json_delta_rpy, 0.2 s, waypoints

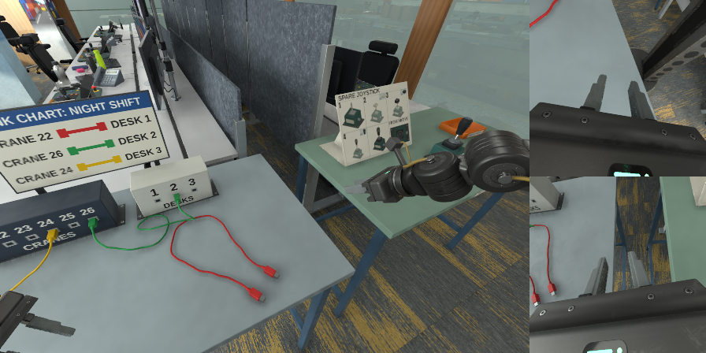R 562 -294 1039, 64 38 -67, 50 -86 0, 33. L 288 357 949, -10 -71 -70, -99 14 0, 36. Base. Camera 135 -8 1452, 76 -7 -64, -10 -100 0

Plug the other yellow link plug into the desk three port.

{"right": {"position": {"x": -0.1, "y": 0.4, "z": 0.0}}, "left": {"position": {"x": -30.3, "y": 45.0, "z": -3.1}, "rotation": {"roll": 0.6, "pitch": -0.1, "yaw": 4.0}}}
